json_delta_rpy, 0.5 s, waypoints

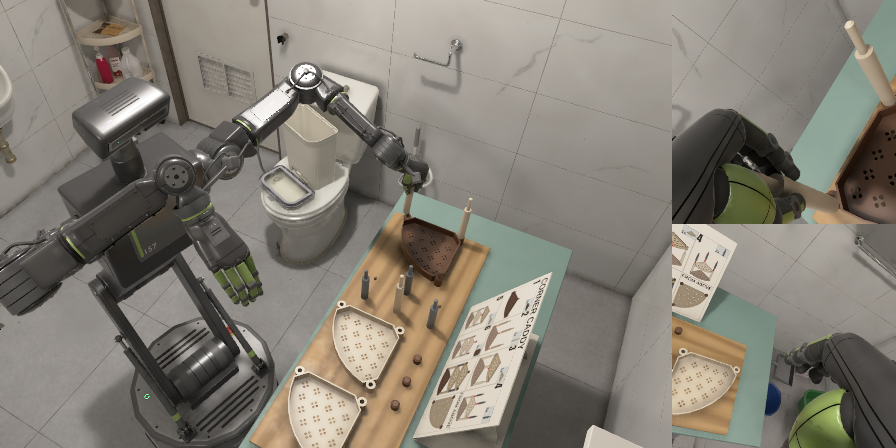R 426 -21 492, 0 0 -100, 100 0 0, 96, tips 15 -12 123, 21 106 124, 4 106 125, -13 107 122, -28 104 102. L 349 647 189, -5 2 -100, -20 -98 -1, 12, tips 16 -32 124, 21 -57 126, 4 -61 125, -12 -54 122, -28 -56 109. Base. Camera 992 -341 1338, -46 48 -75, 72 70 0

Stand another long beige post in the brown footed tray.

{"right": {"position": {"x": 0.1, "y": -0.3, "z": 0.0}}, "left": {"position": {"x": -7.7, "y": 19.9, "z": 3.1}, "rotation": {"roll": 0.3, "pitch": 0.4, "yaw": 3.0}, "grip": 0.00, "thumb": {"thumb_x": 0.7, "thumb_y": -8.7, "thumb_z": -2.2}, "index": {"index_x": -0.4, "index_y": 4.3, "index_z": -1.4}, "middle": {"middle_x": 0.3, "middle_y": 3.9, "middle_z": -1.6}, "ring": {"ring_x": 0.0, "ring_y": 0.1, "ring_z": 0.0}, "little": {"little_x": 0.2, "little_y": -0.5, "little_z": -0.1}}}
